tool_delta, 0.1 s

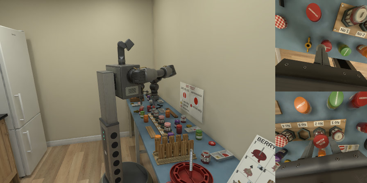R 157 549 1654, 0 100 0, -33 0 94, 48. L 15 566 1809, 0 100 0, 16 0 -99, 0. Base. Camera 692, -1 22 97, 100 5 0

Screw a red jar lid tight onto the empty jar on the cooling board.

R500501500500500500488 L499499500500500500501 B500500482
